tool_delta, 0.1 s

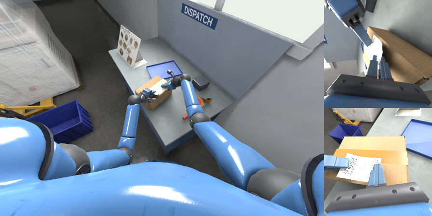R 7 654 625, -65 66 37, 48 0 87, 0. L -67 650 557, 46 50 74, -27 87 -42, 10. Base. Camera 787, 0 84 54, 100 0 0

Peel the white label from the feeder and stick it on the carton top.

R497500503500499500501 L500500500500500500504 B500500500
